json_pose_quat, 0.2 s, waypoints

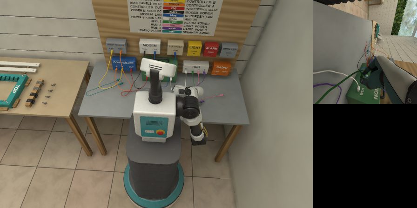R 419 -138 926, 75 17 -64, -21 98 2, 1, tips 14 35 125, 16 58 127, 6 45 63, -10 42 56, -22 42 51. Base. Camera -655 -34 2168, 60 2 -80, 6 -100 1
{"arm": {"position": [0.419, -0.138, 0.926], "rotation": [0.423, -0.091, 0.900, 0.053], "gripper": 0.001, "thumb": [0.014, 0.035, 0.125], "index": [0.016, 0.058, 0.127], "middle": [0.006, 0.045, 0.063], "ring": [-0.010, 0.042, 0.056], "little": [-0.022, 0.042, 0.051]}, "base": [0.000, 0.000, 0.000]}

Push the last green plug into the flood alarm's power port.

{"arm": {"position": [0.414, -0.195, 0.970], "rotation": [0.376, -0.108, 0.920, 0.032], "gripper": 0.000, "thumb": [0.015, 0.049, 0.121], "index": [0.018, 0.043, 0.122], "ring": [-0.011, 0.043, 0.056]}}
